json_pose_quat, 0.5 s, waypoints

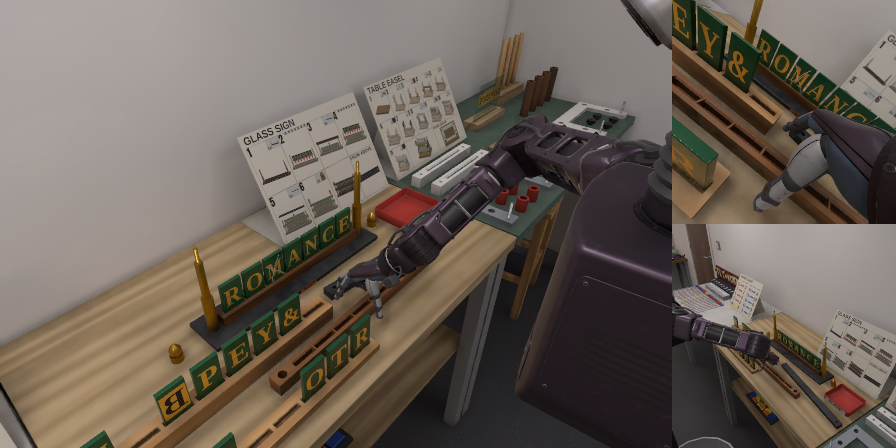R 468 -164 44, 1 19 -98, 100 2 1, 81, tips 12 -11 103, 20 89 104, 5 89 105, -9 33 57, -19 33 52. Base. Camera 85 403 729, 50 -65 -58, -80 -61 -1
{"arm": {"position": [0.468, -0.164, 0.044], "rotation": [0.062, -0.695, -0.713, -0.071], "gripper": 0.081, "thumb": [0.012, -0.011, 0.103], "index": [0.020, 0.089, 0.104], "middle": [0.005, 0.089, 0.105], "ring": [-0.009, 0.033, 0.057], "little": [-0.019, 0.033, 0.052]}, "base": [0.000, 0.000, 0.000]}

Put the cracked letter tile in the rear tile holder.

{"arm": {"position": [0.514, -0.151, 0.103], "rotation": [0.047, -0.706, -0.704, -0.057], "gripper": 0.040, "thumb": [0.013, 0.018, 0.105], "index": [0.020, 0.066, 0.106], "middle": [0.005, 0.066, 0.105], "ring": [-0.009, 0.034, 0.055], "little": [-0.018, 0.032, 0.050]}}
